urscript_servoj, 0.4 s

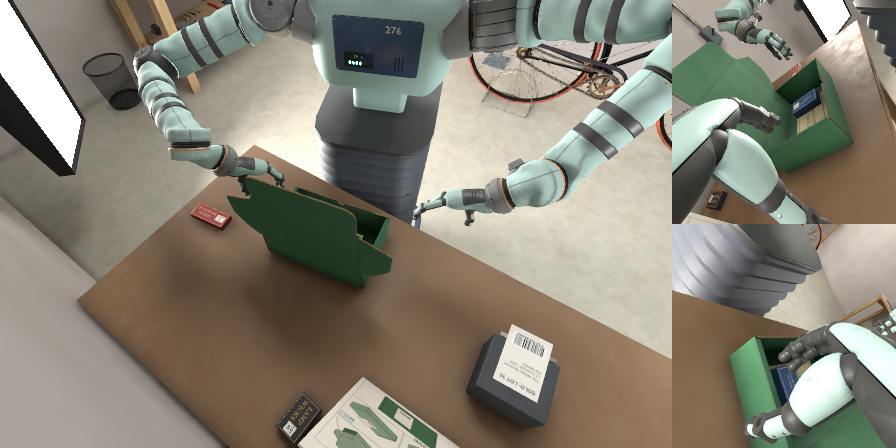R joints 46 68 -43 113 138 -92 -45, 370 -204 133, 0 2 -100, -46 89 2, 61, tips 12 2 104, 18 76 105, 3 76 105. L joints 117 82 -143 122 2 29 55, 373 205 152, 0 -24 -97, -18 95 -24, 81, tips 13 17 100, 18 -95 102, 4 -96 102. Torso joints 247. Base. Camera 827 129 761, -53 -18 -83, -26 96 -5
servoj([0.8093, 1.1852, -0.7529, 1.9665, 2.4171, -1.6114, -0.7768]) # right
rq_move(63) # right
set_thumb([0.012, 0.002, 0.104]) # right
set_index([0.018, 0.076, 0.105]) # right
set_middle([0.003, 0.076, 0.105]) # right
servoj([2.0478, 1.4332, -2.4999, 2.1293, 0.0389, 0.4980, 0.9675]) # left
rq_move(0) # left
set_thumb([0.013, 0.017, 0.100]) # left
set_index([0.018, -0.095, 0.102]) # left
set_middle([0.004, -0.096, 0.102]) # left
set_torso([0.247])
set_base([0.000, 0.000, 0.0000])

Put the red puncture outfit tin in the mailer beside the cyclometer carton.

servoj([0.8143, 1.2989, -0.7922, 1.8605, 2.6970, -2.0182, -1.1368]) # right
set_thumb([0.012, 0.003, 0.105]) # right
set_thumb([0.012, 0.017, 0.100]) # left
set_index([0.018, -0.098, 0.099]) # left
set_middle([0.004, -0.097, 0.101]) # left
set_base([0.000, 0.000, -0.0001])
